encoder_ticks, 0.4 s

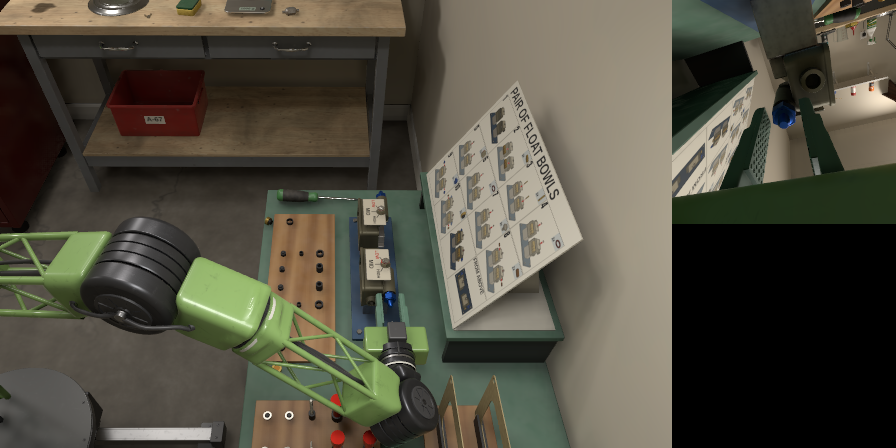R joints 15 69 62 78 96 -131, 1071 -37 991, 5 100 -9, -100 5 1, 33. Torso joints 689. Base. Camera 924 -621 1866, 5 66 -75, 100 -6 1
2224,2828,2757,2934,3143,554,33,689,0,0,2048

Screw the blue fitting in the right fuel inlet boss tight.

2224,2828,2757,2934,3143,553,17,689,0,0,2048
